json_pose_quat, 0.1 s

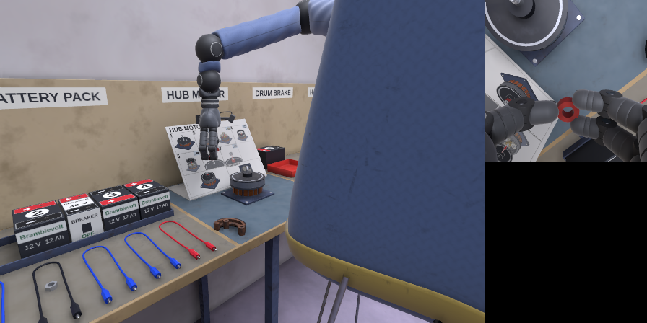R 651 -255 165, 1 1 -100, -52 86 0, 12, tips 0 -19 158, 15 16 160, -15 16 160. Base. Camera 41 414 386, 56 -79 -25, -82 -58 -2
{"arm": {"position": [0.651, -0.255, 0.165], "rotation": [0.008, -0.267, 0.964, 0.003], "gripper": 0.012, "thumb": [0.000, -0.019, 0.158], "index": [0.015, 0.016, 0.160], "middle": [-0.015, 0.016, 0.160]}, "base": [0.000, 0.000, 0.000]}

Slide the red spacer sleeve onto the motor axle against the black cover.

{"arm": {"position": [0.623, -0.302, 0.163], "rotation": [0.003, -0.331, 0.944, -0.001], "gripper": 0.000, "thumb": [0.000, -0.018, 0.158], "index": [0.015, 0.015, 0.159], "middle": [-0.015, 0.014, 0.159]}}
